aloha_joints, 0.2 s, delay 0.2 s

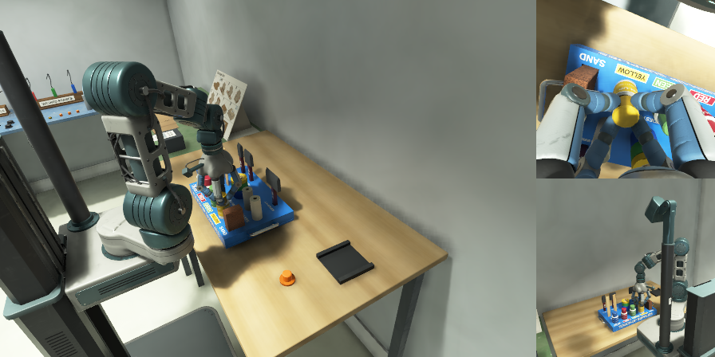R joints 57 -98 -7 136 -1 52 -24, 338 26 117, 0 1 -100, 42 91 1, 24, tips 0 -22 155, 22 0 156, 0 21 156, -21 0 156. Torso joints 571. Base. Camera 132 -776 676, 35 77 -53, 88 -46 -8
[0.997, -1.709, -0.127, 2.366, -0.010, 0.899, -0.420, 0.15, 0.000, -0.022, 0.155, 0.022, 0.000, 0.156, 0.000, 0.021, 0.156, -0.021, 0.000, 0.156, 0.571, 0.000, 0.000, 0.000]

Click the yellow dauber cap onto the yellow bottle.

[0.992, -1.707, -0.108, 2.381, -0.008, 0.868, -0.419, 0.12, 0.000, -0.023, 0.155, 0.023, 0.000, 0.156, 0.000, 0.023, 0.156, -0.022, 0.000, 0.156, 0.571, 0.000, 0.000, 0.000]
